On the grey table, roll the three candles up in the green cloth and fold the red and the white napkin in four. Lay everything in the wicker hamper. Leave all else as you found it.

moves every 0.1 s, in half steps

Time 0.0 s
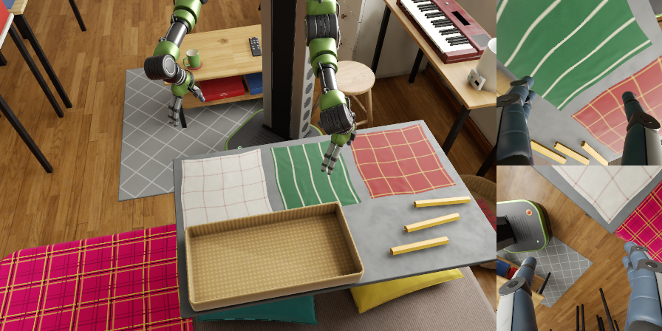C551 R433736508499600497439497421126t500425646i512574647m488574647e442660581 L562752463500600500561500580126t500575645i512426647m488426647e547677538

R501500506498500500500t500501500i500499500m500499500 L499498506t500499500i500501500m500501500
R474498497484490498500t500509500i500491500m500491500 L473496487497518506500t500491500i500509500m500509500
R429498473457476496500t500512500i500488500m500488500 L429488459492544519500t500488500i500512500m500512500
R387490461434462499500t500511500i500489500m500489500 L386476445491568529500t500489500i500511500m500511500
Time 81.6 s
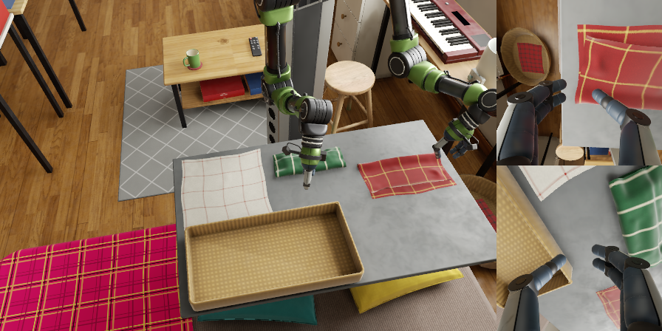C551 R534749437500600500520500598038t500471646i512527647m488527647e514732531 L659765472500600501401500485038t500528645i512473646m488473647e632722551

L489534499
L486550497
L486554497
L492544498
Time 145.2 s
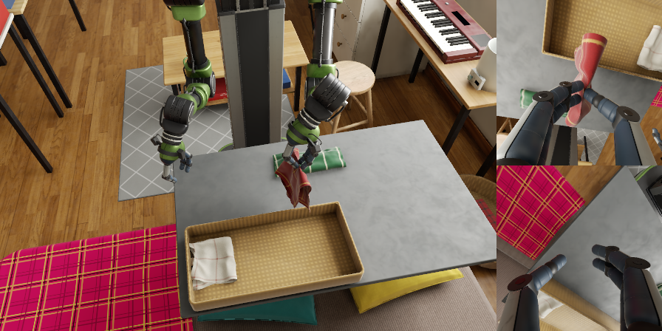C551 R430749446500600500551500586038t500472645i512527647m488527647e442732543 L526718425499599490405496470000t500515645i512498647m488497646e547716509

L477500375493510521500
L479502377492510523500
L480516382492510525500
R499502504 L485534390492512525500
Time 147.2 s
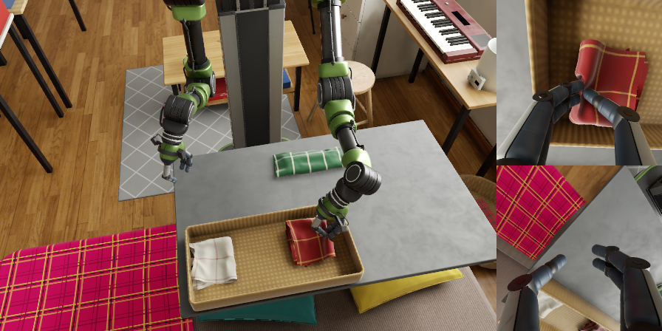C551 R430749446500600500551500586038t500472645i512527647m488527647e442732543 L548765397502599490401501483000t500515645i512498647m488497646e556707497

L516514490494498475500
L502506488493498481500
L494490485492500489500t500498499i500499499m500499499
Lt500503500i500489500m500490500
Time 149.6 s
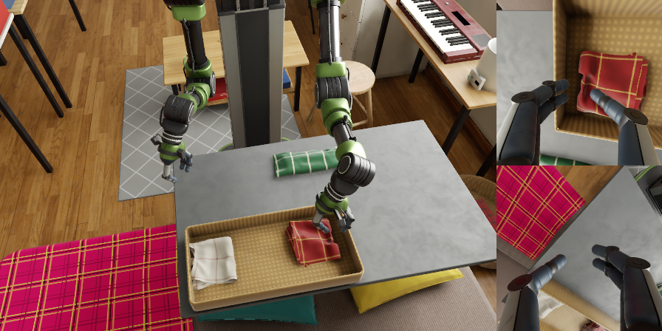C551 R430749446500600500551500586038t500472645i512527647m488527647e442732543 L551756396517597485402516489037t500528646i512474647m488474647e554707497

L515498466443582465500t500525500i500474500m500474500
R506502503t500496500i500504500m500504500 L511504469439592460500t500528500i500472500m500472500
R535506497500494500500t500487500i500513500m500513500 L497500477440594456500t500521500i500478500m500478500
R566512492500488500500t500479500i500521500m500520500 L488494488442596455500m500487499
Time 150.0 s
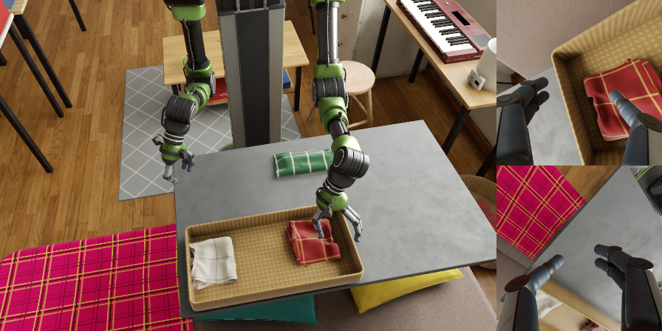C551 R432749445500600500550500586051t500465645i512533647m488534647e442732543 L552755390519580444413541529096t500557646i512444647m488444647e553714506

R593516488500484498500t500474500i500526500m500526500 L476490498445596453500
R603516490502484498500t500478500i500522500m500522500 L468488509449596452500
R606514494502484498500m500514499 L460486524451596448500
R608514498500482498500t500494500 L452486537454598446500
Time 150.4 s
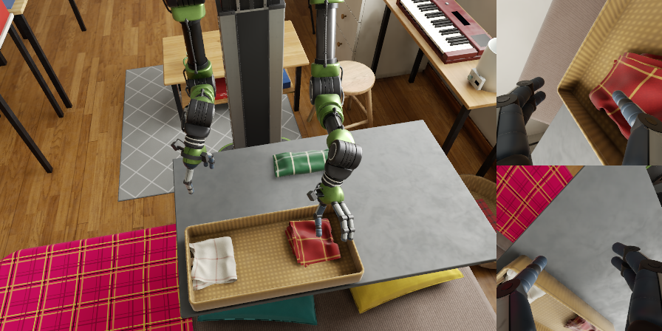C551 R449752443500600501542499591099t500441646i512557647m488557647e443732541 L547753390499556417453573550102t500560646i512441647m488441647e553721517

R607516504500482498500 L447488553456598445500
R606516508500482498500 L444492564458598445500
R605516514500484498500m500501500 L443498578461598441500
R605514516500484500500 L445504591465598440500
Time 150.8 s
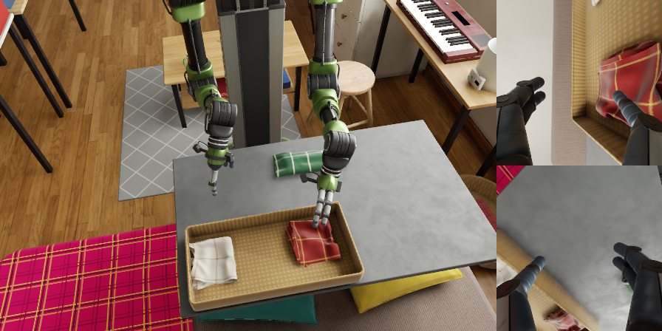C551 R467754444501600501533498595102t500440646i512558647m488559647e444732540 L537751400466541415508591541102t500560646i512441647m488441647e552726529

R604514522500484500500 L452510602467598438500
R603514526500482500500 L456516613471598437500
R603514530500482498500 L465522620474598435500
R602514534500482498500 L474526628474596433500
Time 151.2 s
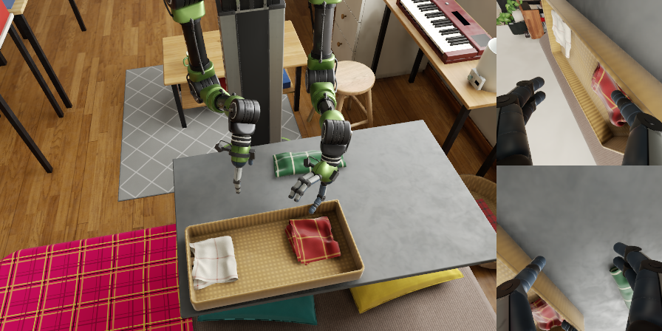C551 R484756448500600502523499597102t500440646i512558647m488559647e446732538 L529753419439546435555583507099t500557646i512441647m488441647e552730541

R601514540500484498500 L489536636478596430500t500503499
R598514544500484500500 L501540638483594429500
R598514548500484500500 L517538638485594427500t500505498
R595514551500482500500 L529536638489592425500
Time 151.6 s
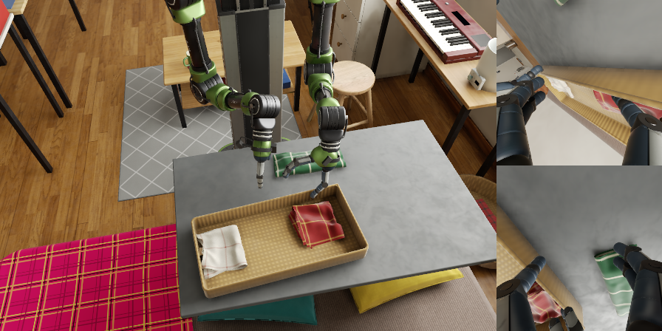C551 R498758454500600501515499599102t500440646i512558647m488559647e448732537 L529758438434564461575557468100t500558646i512441647m488441647e551732555

R593514555500482498500 L546526635492592424500
R590512558498482498500 L559516631494590424500t500503499
R588512562498484498500 L572506624496590422500t500502500
R587512568498484500500 L583500620498588419500
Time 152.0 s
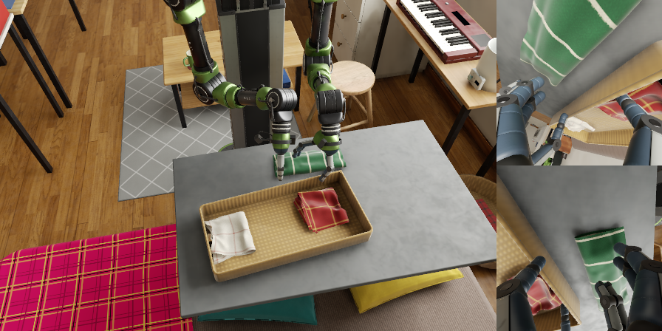C551 R515760464500600500504500600102t500440646i512558647m488559647e451731537 L540761463459591489561518423106t500564644i512441647m488441647e551732569

R582512571498484500500 L594498612501586417500t500499501
R576512570498484500500 L596500600502580419500t500497501
R553508553500488500500 L570502570503556442500t500496501
L539504538503530468500t500495501
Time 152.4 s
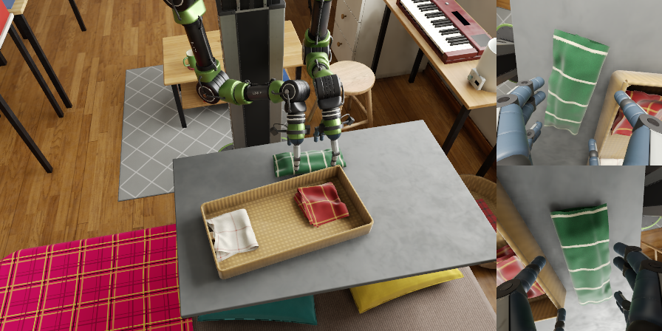C551 R527761474499600499496501600102t500440646i512558647m488559647e454731538 L555761478497600499528500404104t500562645i512441647m488441647e552730582

L510502512502510488500
Lt500499500
R500502502500500498500
hold
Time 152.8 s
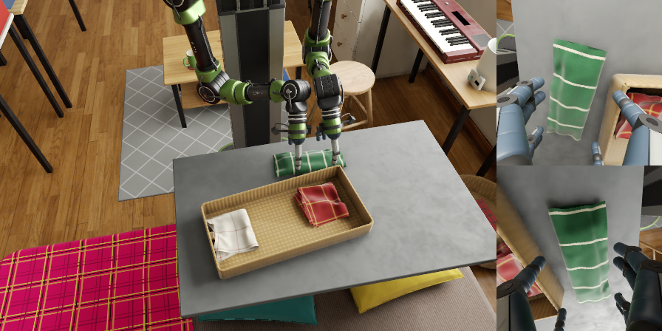C551 R528761474500600500495500600102t500440646i512558647m488559647e454731538 L556761478500600500526500403102t500560645i512441647m488441647e552729583

R499502504
hold
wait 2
L497506504
L497508506
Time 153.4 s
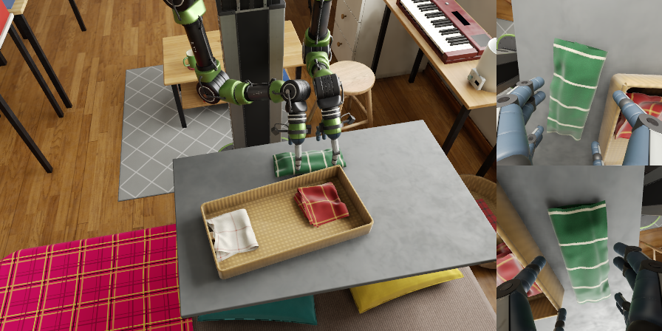C551 R528762474500600500495500600102t500440646i512558647m488559647e454731538 L556761478500600500526500403102t500560645i512441647m488441647e552729583

hold
L497506506
hold
hold
hold
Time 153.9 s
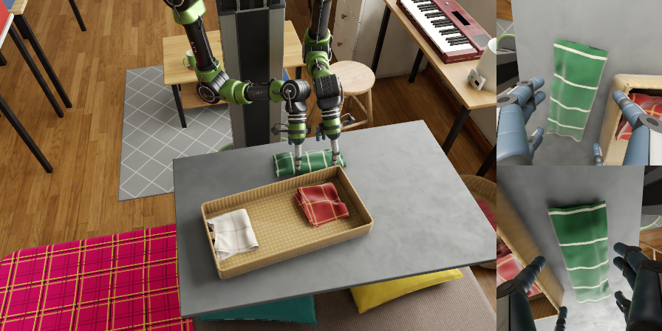C551 R528762474500600500495500600102t500440646i512558647m488559647e454731538 L556762479500600500526500403102t500560645i512441647m488441647e552729584

R496480501t500506500i500494500m500493500 L496484501t500493500i500506500m500507500
R489462494t500511500i500489500m500488500 L490468496t500488500i500511500m500512500
R469454475500498500500t500511500i500489500m500488500 L474458482t500488500m500512500
R447464453500496500500t500511500i500489500m500488500 L457462465500498500500t500488500i500511500m500512500
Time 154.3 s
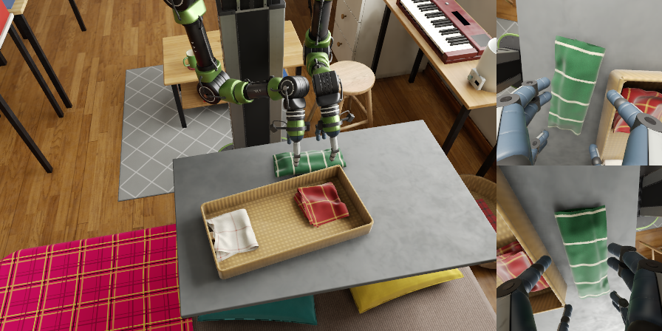C551 R525756472500600500495500600082t500450646i512549647m488548647e455731537 L554757477500600500526500403081t500549645i512450647m488452646e552730582

R429480438500494500500t500511500i500489500m500488500 L441476450t500488500i500511500m500512500
R420492431500494500500t500511500i500489500m500488500 L432488443500496500500t500488500i500511500m500512500
R416498428500494500500t500512500i500488500m500488500 L428498440500496500500t500488500i500512500m500512500
R416500428498494502500t500512500i500488500m500488500 L429500438500496500500t500488500i500512500m500512500
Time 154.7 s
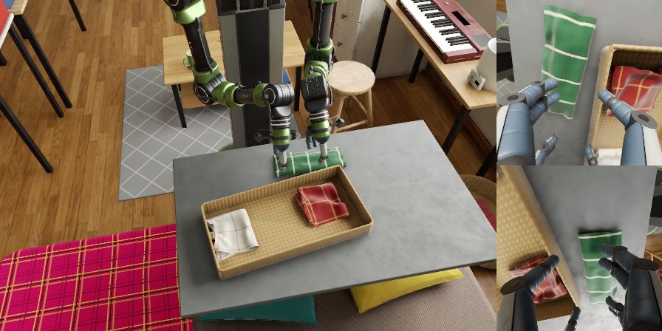C551 R514754462500600501492499600059t500461646i512538647m488537647e452731536 L545755469500600500528500404058t500537645i512461647m488464647e553732569

R416502428498494502500t500512500i500488500m500488500 L431502439500496500500t500488500i500512500m500512500
R416502428498494502500t500506500i500496500m500497500 L431500439498496500500t500493500i500512500m500510500
R416502428500494500500t500505499i500496499m500496499 L430502441t500495500i500506500m500505500
R418504429498494500500t500504500i500496500m500497500 L432506441t500497500i500506500m500503500
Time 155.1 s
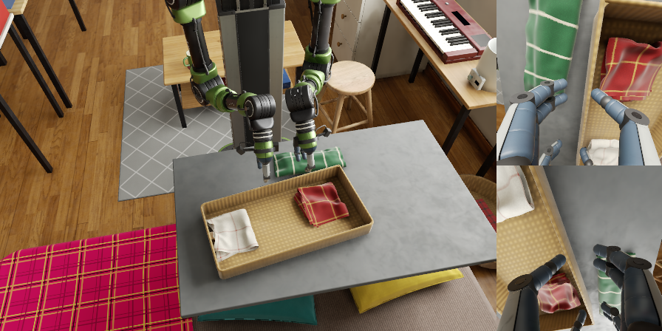C551 R498754447500600501488499599039t500472645i512528647m488528646e449731535 L532755457500600500530500405034t500526645i512474647m488476647e550732556

R423518433t500503499i500497499m500498499 L439524448500498500500t500496499i500502499m500502499
R432536441t500505498i500496499m500496499 L450544458t500498500i500502500m500501500
R455552463t500501500i500499500m500500501 L469556477
R476560482t500503500i500498500m500498500 L485558492
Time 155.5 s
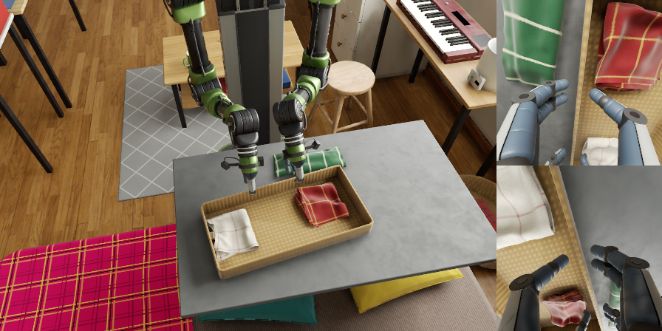C551 R488760438500600500486500599032t500475645i512525646m488525646e448731533 L524761449501600500531500405030t500524645i512476647m488477646e547731548

R494556497t500500501m500499501 L496548499
R500546502t500501500m500498500 L499538504
R501528504t500504499i500496499m500496499 L499524504
R501514504500500500500t500501500i500499500m500499500 L499514504
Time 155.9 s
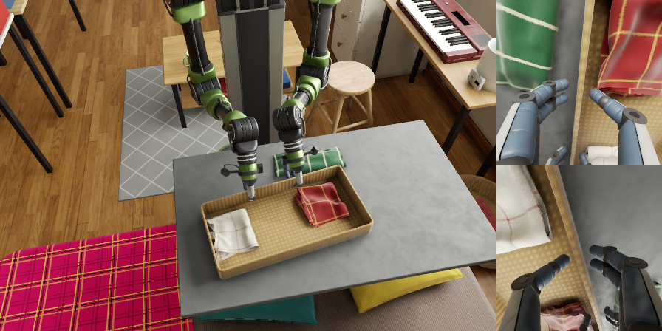C551 R487767438500600500486500599028t500478645i512523646m488523646e447731535 L524767449500600500531500405030t500524645i512477647m488477646e547731550

Rt500504499i500497499m500497499
Rt500502501i500498501m500497501 Lt500496500i500505500m500504500
Rt500503501i500497501m500496501 Lt500495500i500506500m500505500
Rt500503501i500497501m500496501 Lt500495500i500506500
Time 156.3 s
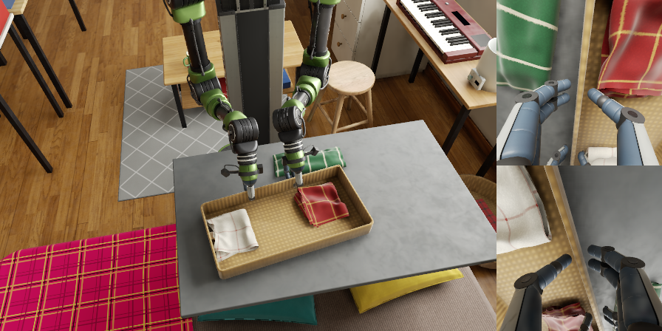C551 R487767438500600500486500599023t500480645i512520647m488520647e447731535 L524767449500600500531500405023t500520645i512481647m488480647e547731550

Rt500504500i500496500m500495500 Lt500495500i500506500m500505500
Rt500505500i500495500m500494500 Lt500495500i500506500m500505500
Rt500505500i500495500m500494500 Lt500495500i500506500m500505500
Rt500505500i500495500m500494500 Lt500495500i500506499m500505500
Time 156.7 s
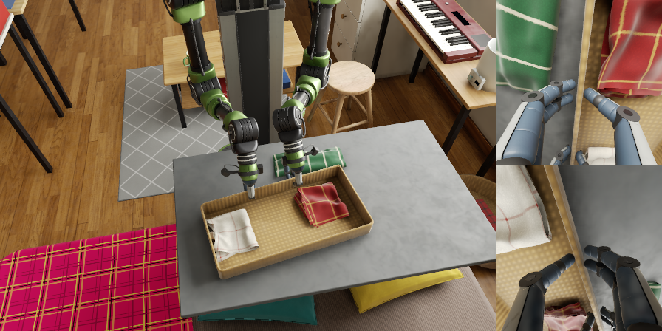C551 R487767438500600500486500599012t500486645i512515647m488514647e447731535 L524767449500600500531500405012t500515645i512487647m488485647e547731550

Rt500505500i500495500m500494500 Lt500495500i500506499m500505500
Rt500505500i500495500m500497500 Lt500495500i500506500m500505500
Rt500505500i500495500m500499499 Lt500495500i500505500m500505500
R500502502t500499500i500495500 Lt500500499i500499500m500505500
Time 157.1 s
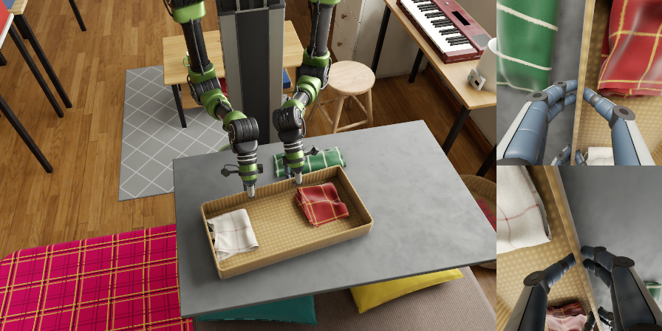C551 R487767438500600500486500599004t500490646i512510647m488512647e447731535 L524767449500600500531500405003t500511646i512491647m488490647e547731550

Rt500499500i500495500 Lt500501499i500499499m500505500
Rt500501499i500497499m500498499 Lt500496498i500504498m500502499
Rt500506498m500495498 Lt500492498i500507498m500503498
Rt500509497i500496498m500493498 Lt500489496i500509497m500505496
Rt500509497i500495498 Lm500506497
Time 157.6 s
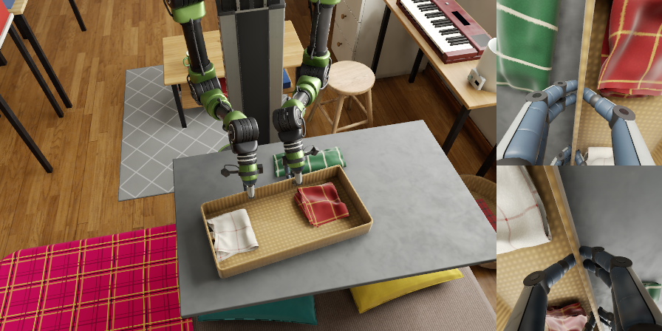C551 R487767438500600500486500599003t500490645i512508647m488512647e447731535 L524767450500600500531500405002t500510645i512491647m488491647e547731550

Ri500494497m500493497
Rm500492497 Lt500492497i500509497
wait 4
Rt500508496 L500500502
R501500504
hold
hold
R499500496 L499500496
R494500487500502500500 L496500485500502500500
R490500474500504500500 L493500469500504500500
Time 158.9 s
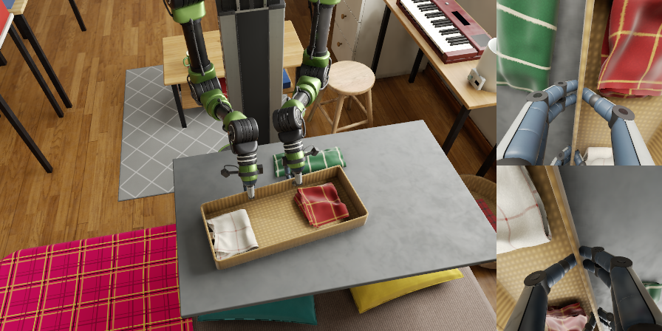C551 R487767437500600500486500599001t500491645i512508646m488511647e447731535 L524767449501600500531500405001t500509645i512492647m488491646e547731549

R487500464500506500500 L489500456500506500500
R485500455500508500500 L486500445498508500500
R481500451500510500500 L485500441498508500500
R482498449498510500500 L483500437498510502500
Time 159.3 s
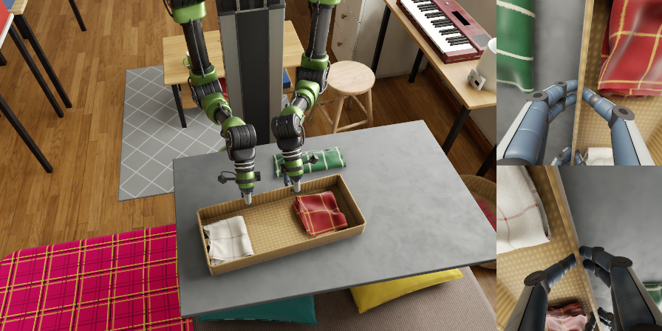C551 R485767431500600500490500599001t500491645i512508646m488511647e449731529 L523767441501600500527500404001t500509645i512492647m488491646e544730542

R480498448498510502500 L482500434500510502500
R482500449498508502500 L484500435500510500500
R482500447500508500500 L483500437500508500500
R484500449500508500500 L485500439498508500500i500510496
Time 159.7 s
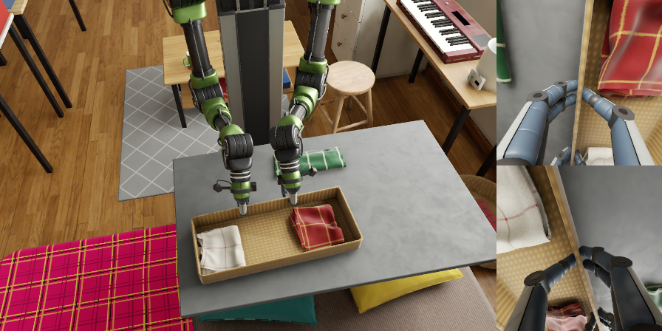C551 R482767420500600500496500600001t500491645i512508646m488511647e451729522 L519767429501600501522501402001t500509645i512492647m488491646e541727531

R485498453500508500500 L486500445498508500500
R487498464 L489500456
R490500474498504500500t500506498i500496499m500494498 L491500468498504500500t500495498i500507497m500504498
Rt500502499i500499499m500498499 L495500481t500498499i500503499m500501499
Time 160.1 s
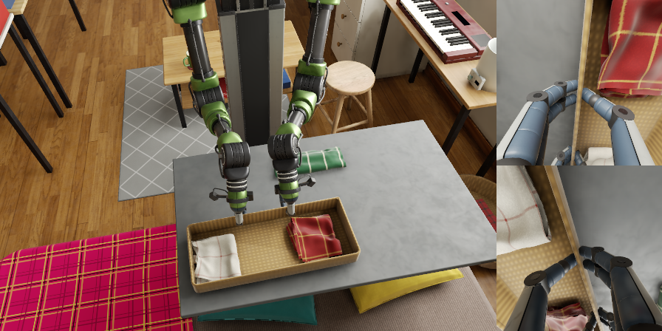C551 R479767413500600500499500600001t500491645i512508646m488511647e452727516 L517767420501600500518500402001t500509645i512492647m488491646e539724524

Rt500499500i500501500m500501500 L497500493500502502500t500501500i500499500m500499500
Rt500498500i500502500m500502500 Lt500502500i500498500m500498500
Rt500497500i500504500m500504500 Lt500504500i500497500m500497500
Rt500496500i500505500m500505500 Lt500504500i500496500m500496500
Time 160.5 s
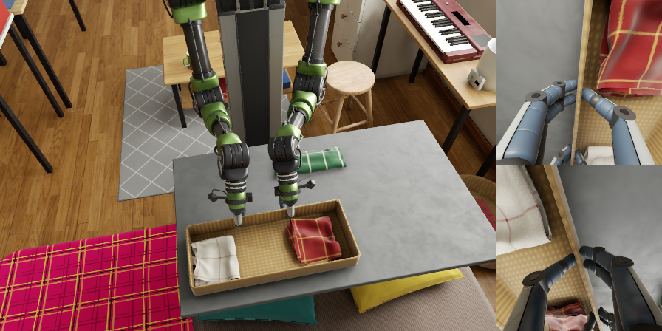C551 R479767412500600500500500600005t500489645i512509646m488513647e452727516 L517767419500600500518500402004t500511645i512490647m488489646e539723523

Rt500489500i500511500m500509500 Lt500510500i500489499m500490500
Rm500506500 Lt500509500
hold
Li500497500
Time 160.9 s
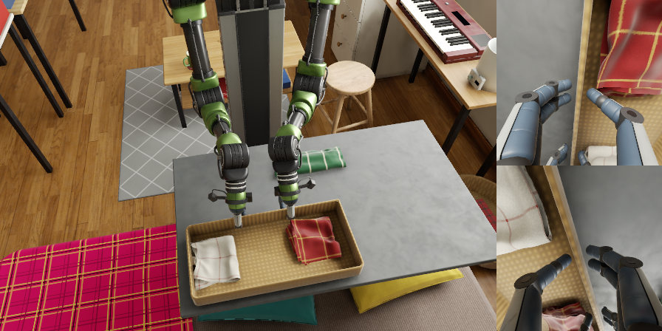C551 R479767412500600500500500600024t500479645i512519646m488520647e452727516 L517767419500600500517500402024t500521645i512480646m488480646e539723523

Ri500502500
R500500502
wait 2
R502478502 L500480502
R503454505t500496500i500504500m500505500 L501458504t500505500i500496500m500495500
